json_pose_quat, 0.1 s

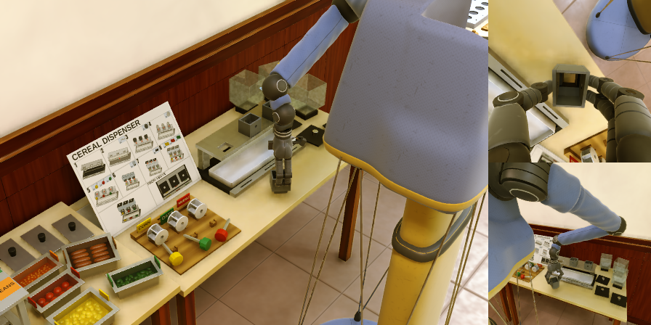R 480 -111 86, 0 1 -100, -71 70 1, 53, tips 0 -38 176, 15 37 178, -15 37 178. Base. Camera -559 1402 1522, 50 -62 -60, -78 -63 1
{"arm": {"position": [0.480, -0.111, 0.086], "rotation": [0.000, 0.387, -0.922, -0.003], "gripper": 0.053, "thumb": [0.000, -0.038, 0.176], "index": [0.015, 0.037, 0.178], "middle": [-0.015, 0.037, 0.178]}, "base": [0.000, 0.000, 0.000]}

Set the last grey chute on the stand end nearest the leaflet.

{"arm": {"position": [0.493, -0.109, 0.128], "rotation": [0.001, 0.438, -0.899, -0.004], "gripper": 0.038, "thumb": [0.000, -0.019, 0.171], "index": [0.015, 0.021, 0.175], "middle": [-0.015, 0.021, 0.175]}}
